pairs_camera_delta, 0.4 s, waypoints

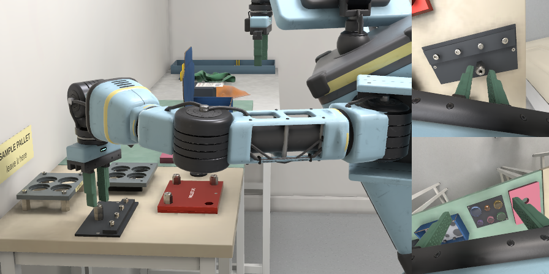R 157 -224 1812, 2 96 26, -22 26 -94, 110. L -221 125 1301, 2 97 26, -53 23 -81, 25. Base. Camera 511, -2 -96 -26

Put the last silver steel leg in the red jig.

R: position x=+0 y=+0 z=+0 | L: position x=+0 y=+19 z=+6 rotation rx=+0.0 ry=+0.0 rz=+0.1
